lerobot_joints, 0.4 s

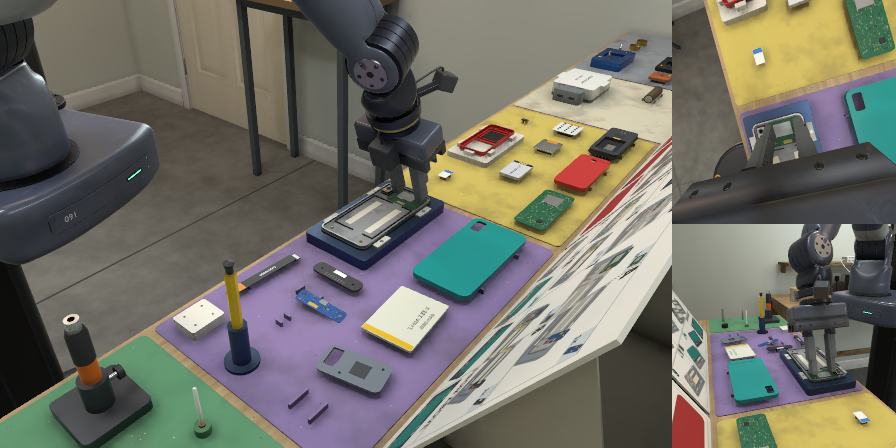R joints -21 54 84 30 33 105, 532 242 39, 11 33 -94, 95 -32 0, 28. Torso joints 545. Base. Camera 713 -456 449, -33 77 -55, 92 38 -1
{"j1.pos": -20.6, "j2.pos": 53.5, "j3.pos": 84.5, "j4.pos": 30.2, "j5.pos": 32.7, "j6.pos": 104.8, "grip.pos": 26, "t1.pos": 545.1, "forward.pos": 0.0, "left.pos": 0.0, "turn_left.pos": 0.0}

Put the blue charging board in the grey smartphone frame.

{"j1.pos": -16.0, "j2.pos": 52.4, "j3.pos": 85.1, "j4.pos": 34.0, "j5.pos": 38.4, "j6.pos": 86.5, "grip.pos": 35, "t1.pos": 545.2, "forward.pos": -0.1, "left.pos": -0.2, "turn_left.pos": 0.0}
